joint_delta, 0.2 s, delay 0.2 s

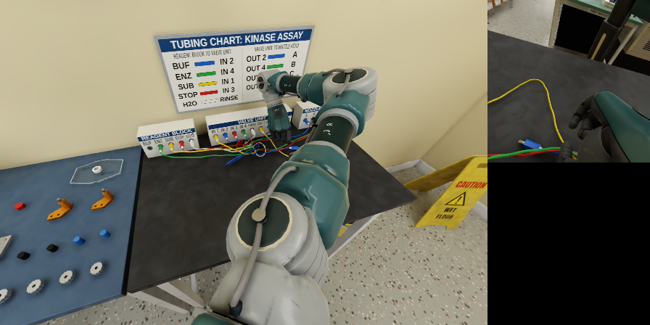R joints 64 110 -85 68 -73 112 33, 84 -663 72, -27 -17 -95, -34 94 -6, 9, tips 17 30 106, 17 65 108, 6 43 74, -10 40 66, -21 39 60. Torso joints 646. Base. Head -72 46. Camera 75 -83 518, 21 -66 -72, -95 -31 0

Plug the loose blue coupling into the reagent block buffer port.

R500500500501499500500519t551550484i506570497m497582548r495546555l492521540 B500500500
